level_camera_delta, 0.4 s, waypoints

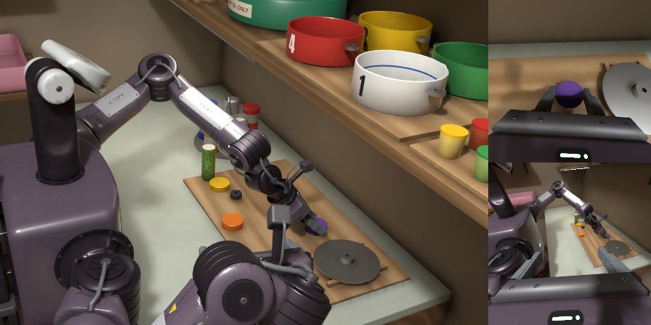R 30 500 619, -21 36 91, 98 0 22, 110. L 219 800 1111, 68 71 19, 27 0 -96, 53. Base. Camera 827, 3 50 87, 100 -5 0

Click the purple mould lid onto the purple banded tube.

R500500500 L498494506500499500490 B500500500
